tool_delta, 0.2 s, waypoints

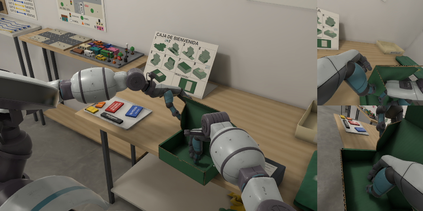R 140 873 1016, -8 99 -9, -11 8 99, 18, tips 21 39 153, 30 79 155, 6 75 154. L 101 740 1143, 51 67 -54, -68 -6 -73, 52, tips 20 -25 152, 30 -96 154, 6 -100 154. Base. Camera 898, -1 52 85, 100 1 0

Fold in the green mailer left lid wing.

R499499512502501500506t500500500i500502501m499509504 L513500517500500500471t502482497i500513498m500509499 B500500500
